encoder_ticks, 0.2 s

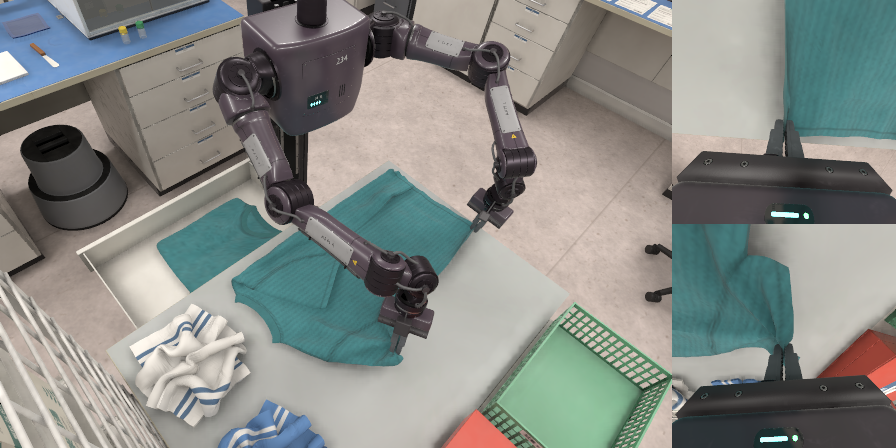R joints 57 7 -22 45 -51 -86 -60, 707 -203 871, 24 -28 -93, 85 52 6, 3. L joints 93 32 -115 67 -73 15 46, 562 255 834, -10 -2 -100, -98 -18 10, 3. Torso joints 705. Base. Camera 886 -595 1816, -45 41 -79, 60 80 7
2698,2122,1795,2558,1471,1072,1363,3,3107,2416,745,2810,1212,2221,2571,3,705,0,0,2048

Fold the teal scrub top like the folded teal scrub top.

2639,2112,1884,2677,1416,975,1432,0,3124,2460,758,2894,1221,2175,2604,6,705,0,0,2048
